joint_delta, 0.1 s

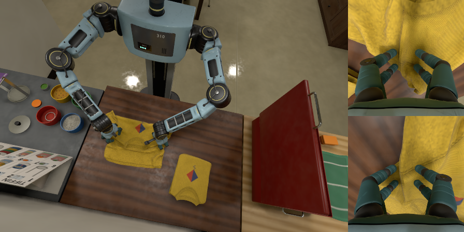R joints 83 29 -116 80 88 -60 -100, 499 -155 804, -1 0 -100, -89 46 0, 36, tips 19 -26 131, 19 26 131, -19 26 131, -19 -25 131. L joints 86 25 -120 86 -92 58 -78, 477 120 808, 0 0 -100, -77 -64 0, 35, tips 18 26 131, 19 -26 131, -19 -26 131, -19 25 131. Torso joints 737. Base. Camera 711 149 1783, -39 2 -92, -19 98 10

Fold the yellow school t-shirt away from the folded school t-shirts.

R498499500497500501499490t500505500i500495500m500495500r500505500 L495498499494498496498490t500495500i500505500m500505500r500495500
